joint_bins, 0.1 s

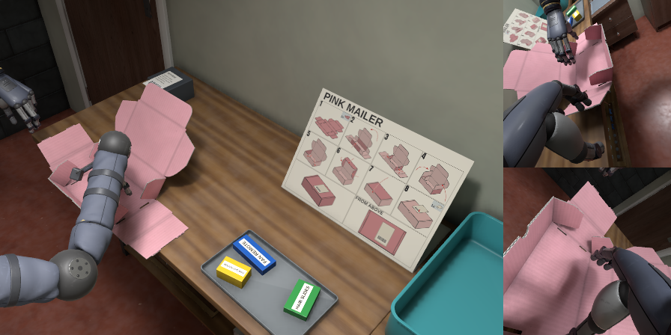R joints 56 19 -50 74 70 -68 -47, 627 -34 861, 20 0 -98, 16 99 3, 96, tips 17 -21 119, 21 116 118, 4 116 119, -13 114 116, -28 112 97. L joints 88 60 -94 86 120 -61 -60, 556 282 925, 4 0 -100, -25 97 -1, 60, tips 15 -11 124, 24 -86 126, 7 -85 125, -10 -40 66, -22 -39 60. Torso joints 656. Base. Camera 160 -929 1750, 55 49 -67, 66 -75 0

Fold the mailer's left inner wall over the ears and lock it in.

125 130 131 133 124 131 145 255 126 128 129 128 129 128 128 128 128 128 128 128 128 128 128 127 117 130 123 125 131 131 132 128 127 128 128 126 128 128 126 128 128 128 128 128 128 128 128 128 128 128
